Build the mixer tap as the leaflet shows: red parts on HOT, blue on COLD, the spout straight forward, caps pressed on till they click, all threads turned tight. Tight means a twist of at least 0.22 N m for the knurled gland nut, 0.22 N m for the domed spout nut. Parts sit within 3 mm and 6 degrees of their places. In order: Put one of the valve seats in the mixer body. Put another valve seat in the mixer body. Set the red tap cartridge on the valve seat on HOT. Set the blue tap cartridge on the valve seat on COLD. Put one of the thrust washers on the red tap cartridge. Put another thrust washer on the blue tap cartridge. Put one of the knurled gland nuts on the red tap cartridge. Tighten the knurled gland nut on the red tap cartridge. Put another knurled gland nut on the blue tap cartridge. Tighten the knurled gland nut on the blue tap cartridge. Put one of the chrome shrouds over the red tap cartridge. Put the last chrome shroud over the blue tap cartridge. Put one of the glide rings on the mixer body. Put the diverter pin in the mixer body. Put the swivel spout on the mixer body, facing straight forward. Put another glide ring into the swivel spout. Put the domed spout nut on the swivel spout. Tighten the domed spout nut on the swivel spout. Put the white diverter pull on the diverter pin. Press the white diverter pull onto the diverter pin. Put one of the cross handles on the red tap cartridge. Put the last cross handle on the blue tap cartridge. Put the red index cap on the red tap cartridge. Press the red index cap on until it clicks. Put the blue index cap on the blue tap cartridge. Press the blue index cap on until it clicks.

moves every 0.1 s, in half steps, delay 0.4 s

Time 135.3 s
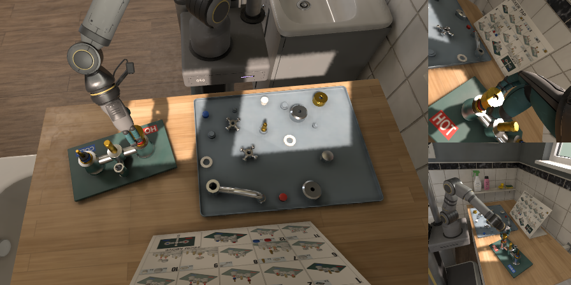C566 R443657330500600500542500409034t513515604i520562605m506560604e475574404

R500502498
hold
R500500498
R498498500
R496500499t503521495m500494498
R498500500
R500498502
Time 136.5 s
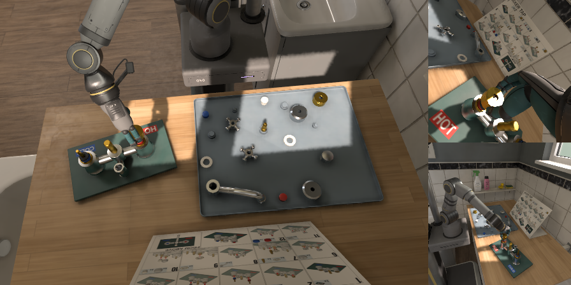C566 R442657330500600500542500409034t513515604i520562605m506560604e475574404

R500506500
R500506500
R500506500
R500506498
R500506498
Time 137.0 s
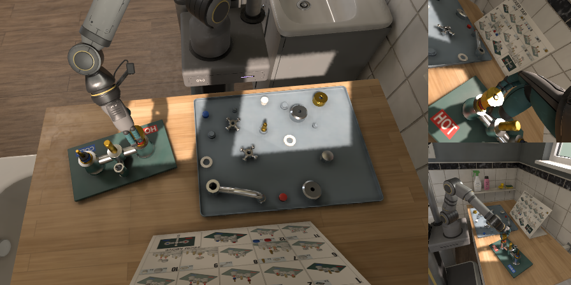C566 R442659330500600500542500409034t513515604i520562605m506560604e474574404

R500508498
R500508500
R500508500
R500506500
R500506500
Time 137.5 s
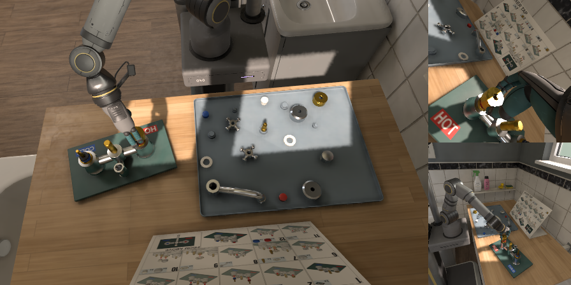C566 R442660330500600500541500409034t513515604i520562605m506560604e474574403

R500506500
R500508500
R500508498
R500508498
R500506498498500500500
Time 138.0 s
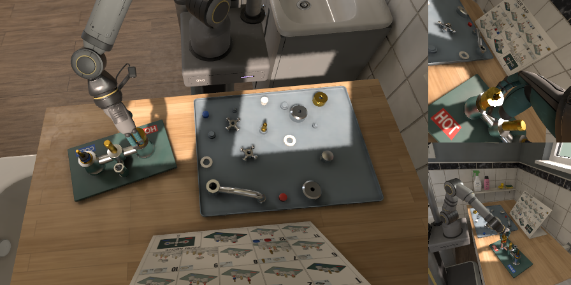C566 R442662330500600500542500409034t513515604i520562605m506560604e473575403

R500506500
R500506500
R500506500
R500506498
R500506498
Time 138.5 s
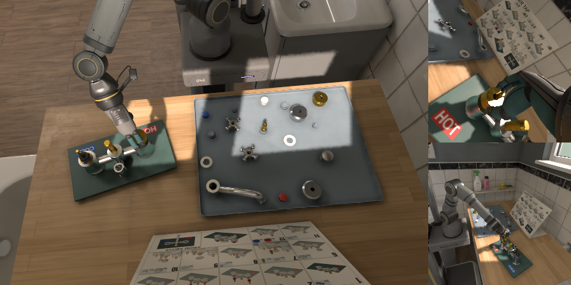C566 R442664330500600499541499409034t513515604i520562605m506560604e472575402

R500506500
R502508500
hold
R502510500500500498500
hold
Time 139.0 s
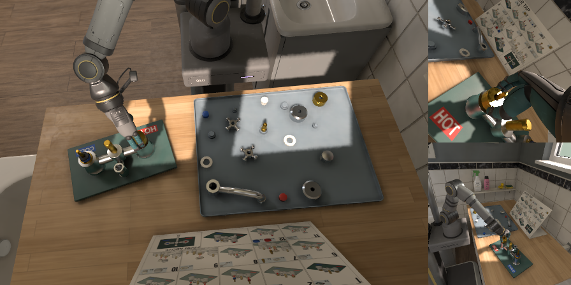C566 R442665330500600499541499409034t512515604i520562605m506561604e472575402

R500508500500500498500
R500506500500500498500
hold
R500506500500500498500
R500500498500500500500
